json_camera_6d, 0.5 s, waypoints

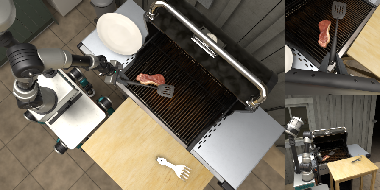R -102 -84 1228, 43 28 86, -23 95 -19, 24. Camera 1248, 1 -20 -98
{"arm": {"position": [-0.102, -0.084, 1.228], "rotation": [0.873, 0.112, -0.474, -0.226, 0.955, -0.192], "gripper": 0.024}}

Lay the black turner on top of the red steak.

{"arm": {"position": [-0.099, -0.121, 1.289], "rotation": [0.885, 0.022, -0.464, -0.125, 0.973, -0.194], "gripper": 0.001}}
